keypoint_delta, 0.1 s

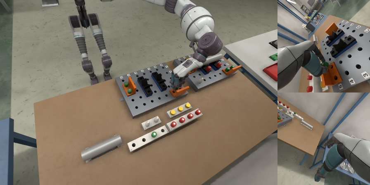R -575 359 439, 0 100 0, 38 0 -92, 119, tips 21 -14 152, 30 130 154, 6 130 155. L 269 560 402, 9 97 -24, 89 3 46, 8, tips 22 -38 152, 24 -77 154, 9 -56 79. Base. Camera 674, 7 85 52, 100 -9 0

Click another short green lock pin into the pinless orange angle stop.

R500500500t500500500 L502504500491500496505500503t502482494i503517494m500500500 B500500500
